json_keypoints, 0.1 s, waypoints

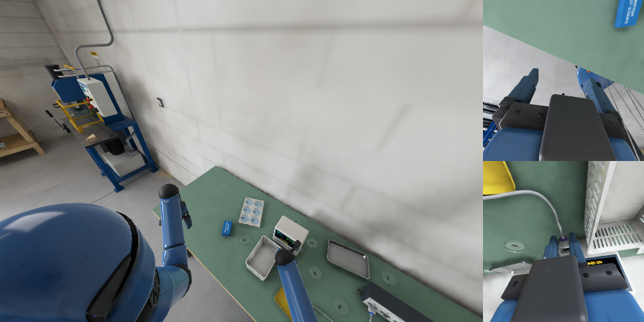R 520 -26 866, 42 -10 -90, 22 98 0, 24. L 386 512 1032, 0 0 -100, 0 -100 0, 94. Base. Camera 109 38 1783, 71 34 -62, 43 -90 0
{"right": {"points": [468.8, -14.6, 974.4, 514.8, -47.6, 866.4, 524.4, -4.9, 866.3]}, "left": {"points": [386.3, 511.8, 1151.8, 386.2, 454.8, 1031.8, 386.2, 568.8, 1031.8]}, "base": [0.0, 0.0, 0.000]}

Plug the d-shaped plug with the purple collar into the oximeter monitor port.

{"right": {"points": [485.8, -18.9, 975.1, 528.4, -39.1, 864.3, 532.9, -19.1, 864.3]}, "left": {"points": [385.8, 511.4, 1151.9, 385.7, 454.4, 1031.9, 385.7, 568.4, 1031.9]}, "base": [0.2, 0.2, 0.000]}
